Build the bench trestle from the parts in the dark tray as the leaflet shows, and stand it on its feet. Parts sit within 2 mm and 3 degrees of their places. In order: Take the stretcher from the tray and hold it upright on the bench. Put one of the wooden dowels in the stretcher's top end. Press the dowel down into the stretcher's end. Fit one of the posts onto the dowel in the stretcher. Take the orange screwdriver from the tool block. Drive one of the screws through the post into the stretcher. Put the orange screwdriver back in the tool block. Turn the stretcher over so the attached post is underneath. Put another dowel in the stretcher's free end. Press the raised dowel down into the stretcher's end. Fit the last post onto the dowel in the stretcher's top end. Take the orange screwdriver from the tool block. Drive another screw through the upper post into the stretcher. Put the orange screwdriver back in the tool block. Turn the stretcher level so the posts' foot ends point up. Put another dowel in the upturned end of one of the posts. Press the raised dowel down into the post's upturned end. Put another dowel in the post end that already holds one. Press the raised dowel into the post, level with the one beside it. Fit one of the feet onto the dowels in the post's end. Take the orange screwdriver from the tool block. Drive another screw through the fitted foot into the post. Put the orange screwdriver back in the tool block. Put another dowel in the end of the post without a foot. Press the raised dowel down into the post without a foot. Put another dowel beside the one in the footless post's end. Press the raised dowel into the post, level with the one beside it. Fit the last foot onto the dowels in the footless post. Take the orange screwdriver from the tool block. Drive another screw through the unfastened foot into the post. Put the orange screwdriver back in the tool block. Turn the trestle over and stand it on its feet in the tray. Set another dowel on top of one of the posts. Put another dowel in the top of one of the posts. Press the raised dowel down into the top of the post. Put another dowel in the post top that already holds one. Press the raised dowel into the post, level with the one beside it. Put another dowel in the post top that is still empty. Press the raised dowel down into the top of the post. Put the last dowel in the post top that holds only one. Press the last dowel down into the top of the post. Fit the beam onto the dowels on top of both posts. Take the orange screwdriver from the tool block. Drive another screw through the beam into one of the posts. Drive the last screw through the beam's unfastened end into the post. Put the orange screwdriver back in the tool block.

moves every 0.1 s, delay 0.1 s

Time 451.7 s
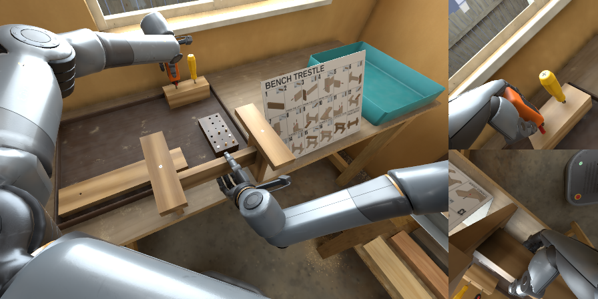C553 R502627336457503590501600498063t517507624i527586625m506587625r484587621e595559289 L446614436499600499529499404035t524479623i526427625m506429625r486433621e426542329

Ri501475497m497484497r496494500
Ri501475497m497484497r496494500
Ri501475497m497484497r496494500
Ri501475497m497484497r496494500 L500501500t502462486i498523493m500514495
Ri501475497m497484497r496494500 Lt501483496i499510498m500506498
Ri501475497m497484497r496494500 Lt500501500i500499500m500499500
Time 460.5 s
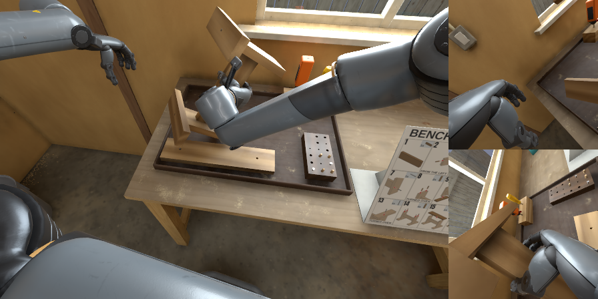C553 R505590389473513595580559514063t515511624i527590624m506591624r483593621e559523299 L419591396500600500470500405067t517495623i527411624m506412625r484412621e386524289

R517506526507504483500i501471497m497479497r495491500e492535507
R518509525507504482500i501471497m497479497r495492500e493541506
R517511525507504483500i501471497m497479497r495492500e492544504
R516511522507504485500i501471497m497479497r495492500e490543501
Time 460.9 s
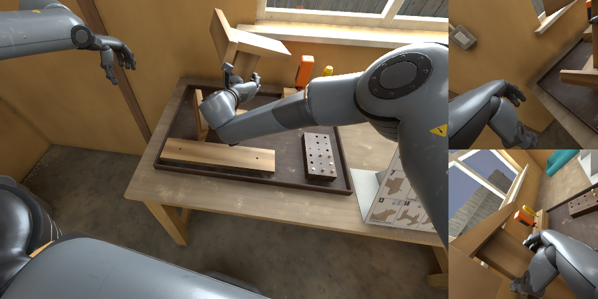C553 R512594401482510598594532514063t516511624i527590624m506591624r483593621e553536302 L419591396500600500470500405067t517495623i527411624m506412625r484412621e386524289

R513511518507504487500i501471497m497479497r495491500e488540497
R510510513505503491500i501471497m497479497r495491500e490536496
R506510507503501494500i501471497m497479497r495491500e493530496
R504509502502500498500t511546487i501471497m497479497r495491500e497521496
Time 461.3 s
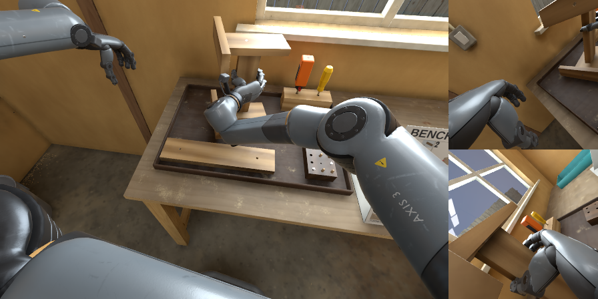C553 R517599409488504599599513511063t516510624i527589625m506591625r483592621e548554301 L419591396500600500470500405067t517495623i527411624m506412625r484412621e386524289

R502508498i501471497m497479497r495491500e499514498
R501506497i501471497m497480497r495491500e502511498
R499505498500500501500i501471497m497480497r496492500e499510498
R499506498i501471497m497480497r496492500e499509498
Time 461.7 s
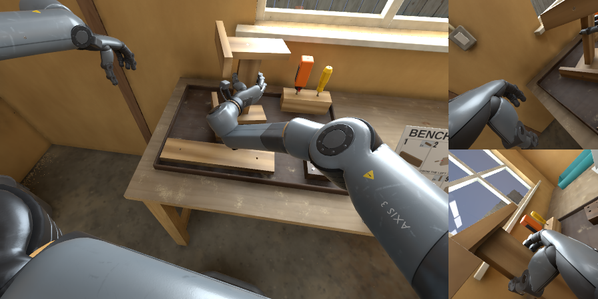C553 R517603410488502599599511511063t519510624i527589625m506590625r484590621e547562300 L419591397500600500470500405067t517495623i527411624m506412625r484412621e386524290

R499507498t506546487i501471497m497480497r496492500e500508498
R499509499i501471497m497481497r496492500e500509497
R499510499i501471497m497481497r496492500e500508497
Rt504547487i501471497m497481497r496492500e501506498
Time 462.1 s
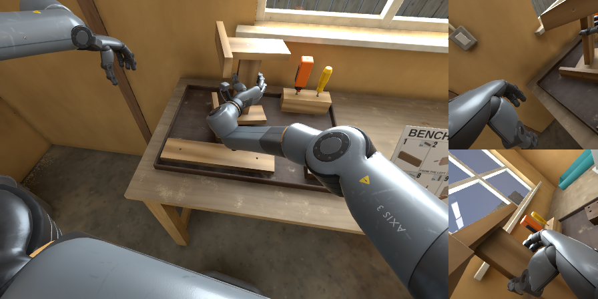C553 R517603410489501599599509511063t521509624i527589625m506589625r484590621e546565299 L419591397500600500470500405067t517495623i527411624m506412625r484412621e386524290

R499510499i501471497m497481497r496492500
Ri501471497m497481497r496492500
Rt503547487i501471497m497481497r496492500
Ri501471496m497481496r496493500
